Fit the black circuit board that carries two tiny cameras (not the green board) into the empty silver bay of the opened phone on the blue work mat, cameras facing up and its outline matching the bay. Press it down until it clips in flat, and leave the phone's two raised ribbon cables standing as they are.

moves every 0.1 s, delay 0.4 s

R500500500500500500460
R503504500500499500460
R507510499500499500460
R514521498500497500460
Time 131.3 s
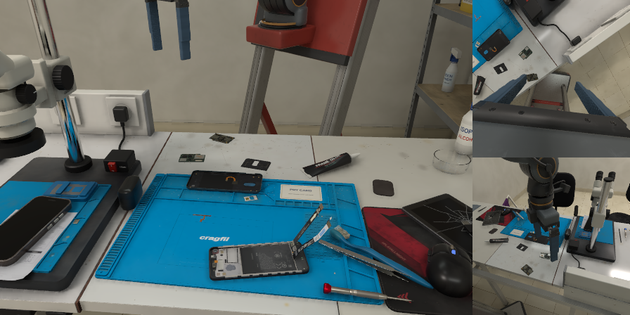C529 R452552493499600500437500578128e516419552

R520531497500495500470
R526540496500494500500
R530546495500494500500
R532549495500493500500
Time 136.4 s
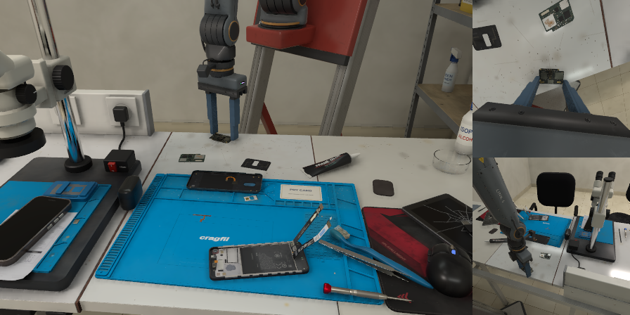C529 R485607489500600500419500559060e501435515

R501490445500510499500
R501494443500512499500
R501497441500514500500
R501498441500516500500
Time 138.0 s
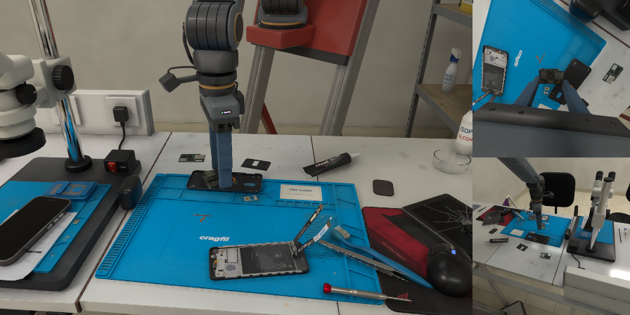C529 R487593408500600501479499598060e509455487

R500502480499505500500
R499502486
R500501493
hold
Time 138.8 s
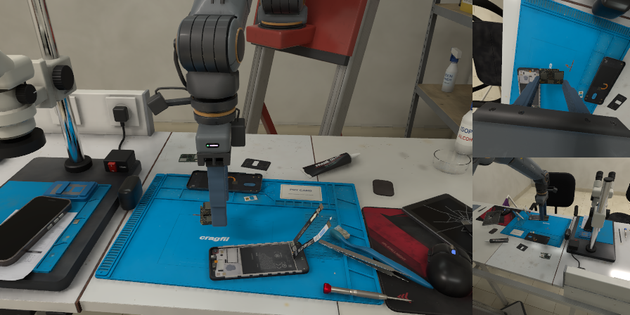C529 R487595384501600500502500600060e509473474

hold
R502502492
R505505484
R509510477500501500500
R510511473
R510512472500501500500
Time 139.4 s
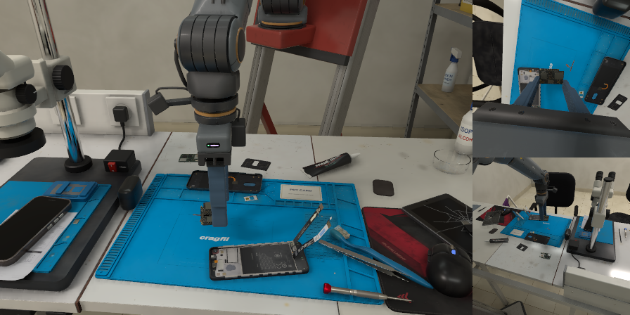C529 R488595384500600500502500600060e509473475

R509512475
R507513482
R504513490
R501509496
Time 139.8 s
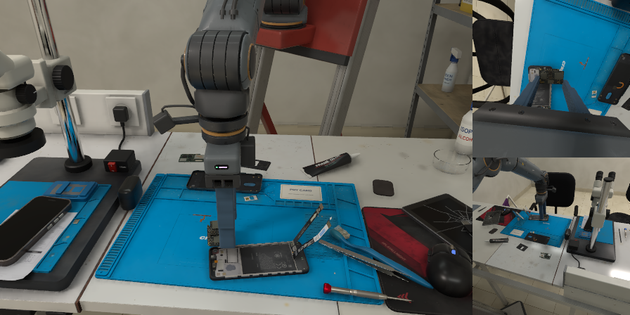C529 R491599373501600500503500600060e511483469

R500504499
R499501500
hold
hold
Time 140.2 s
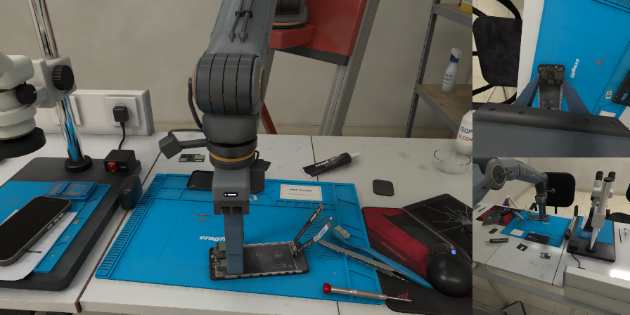C529 R494604367501600500503500600060e512496465

hold
hold
hold
hold
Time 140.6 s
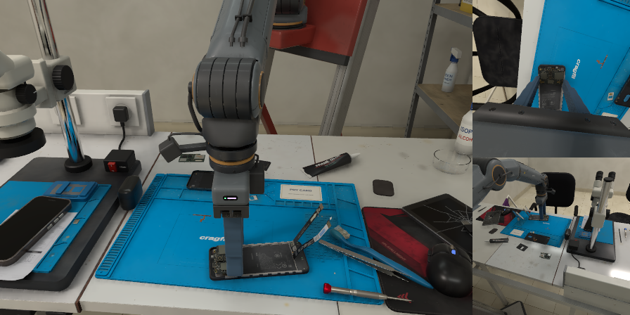C529 R494605367501600500503500600060e512497465

R501501500
hold
R501502500
R500502501
R500502501
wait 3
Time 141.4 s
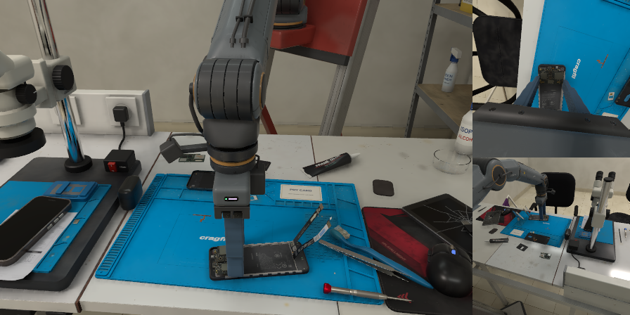C529 R494605367501600500503500600060e512497464

hold
R500500500500500500507
hold
hold
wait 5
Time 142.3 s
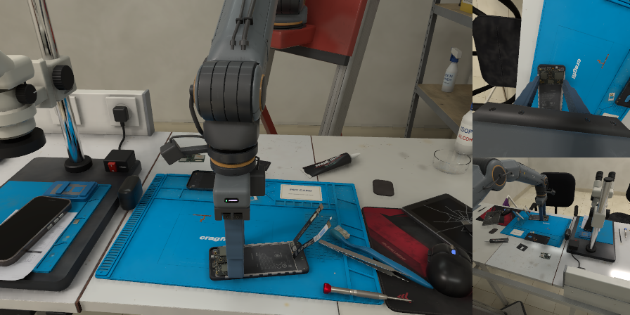C529 R494606367501600500503500600060e512497464

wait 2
R500496500
R499493500500500500460
R495493499500497500500
R490495499500493500500
R489498500500492500500
R491500499500493500500
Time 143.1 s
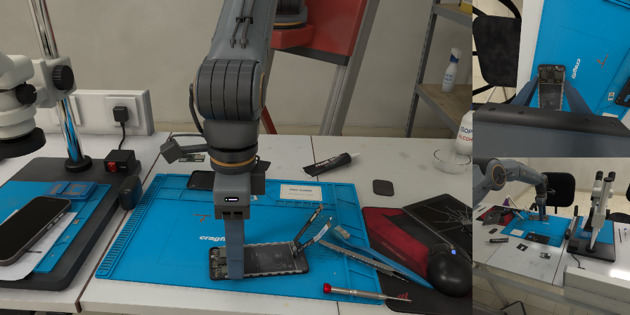C529 R494605367501600500503500600067e512497464

R495502499
R498502500
R500502500
R500503500
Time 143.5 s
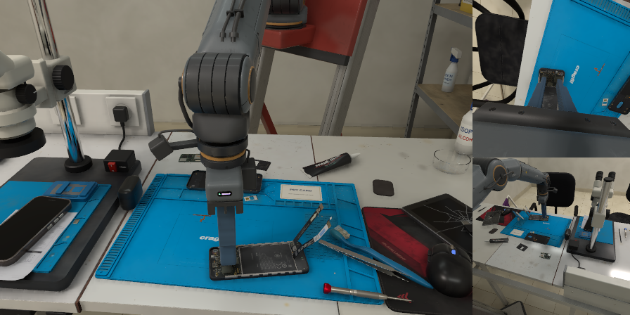C529 R490603367501600500494500600027e510497465

R500504500
R500504500
R500504500
R500504500
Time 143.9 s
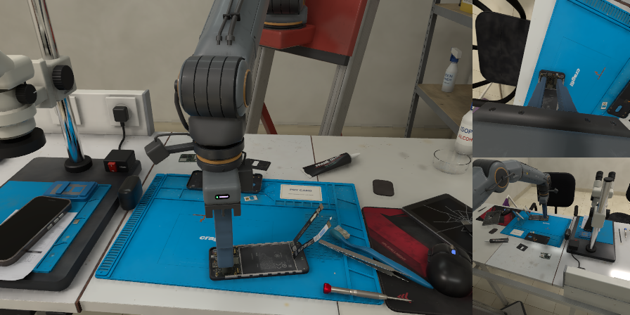C529 R489604366501600500492500600027e510499464

R500504500
R500503500
R500504500
R500505500
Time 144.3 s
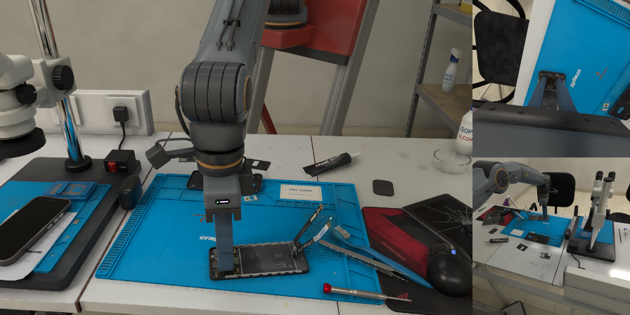C529 R489606367500600500492500600027e510500464

hold
hold
hold
R500496500
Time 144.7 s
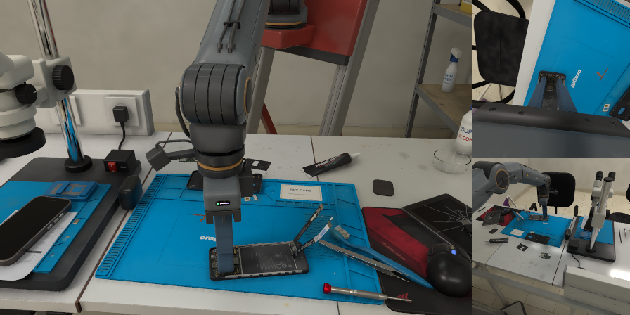C529 R489607366500600500492500600027e510500464

R500486501
R501472502
R501463504500500500540
R502460508500500500540
R502460512500500500540
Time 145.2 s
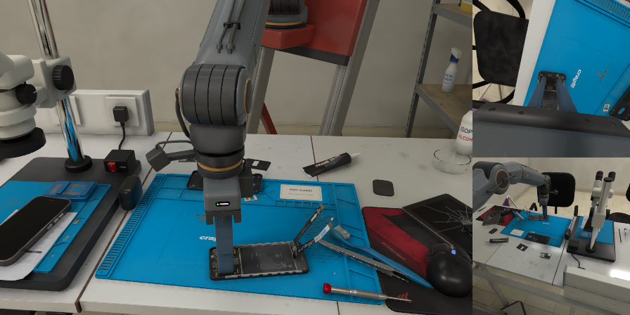C529 R489606366500600500492500600027e510500464

R503465513500500500540
R502472512501500500540
R502479509501500500540
R501485506501500500526
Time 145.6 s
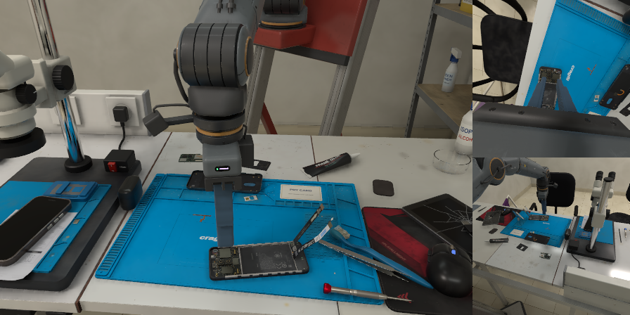C529 R490592368500600500492500600027e510489467

R501492503
hold
hold
hold
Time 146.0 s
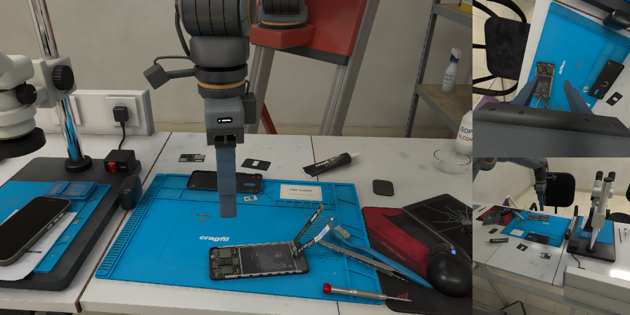C529 R491580373500600500492500600067e511477472

R500500501
hold
hold
hold
hold
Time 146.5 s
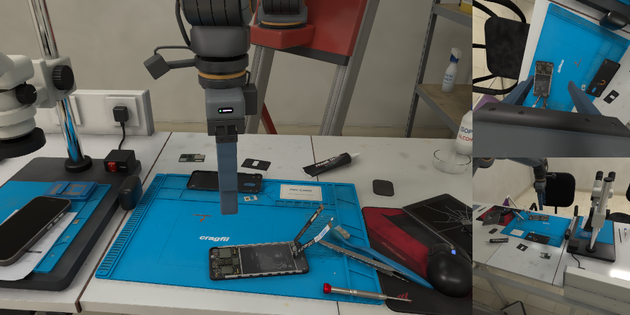C529 R491578374500600500492500600090e512476473

hold
hold
hold
hold
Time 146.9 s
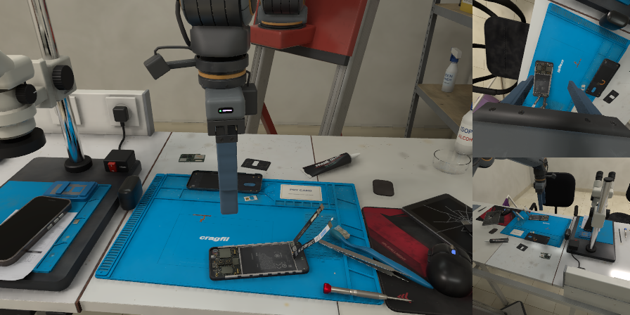C529 R491578374500600500492500600090e512475473

hold
hold
hold
hold
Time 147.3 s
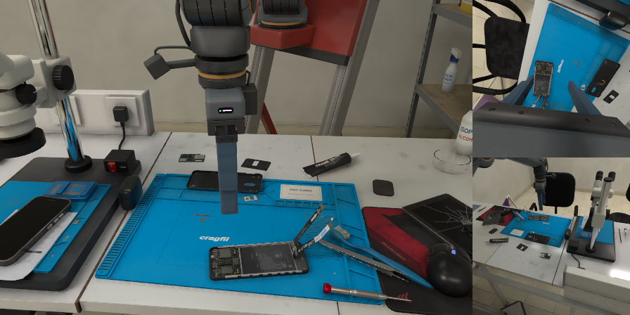C529 R491578374500600500492500600090e512475473

done
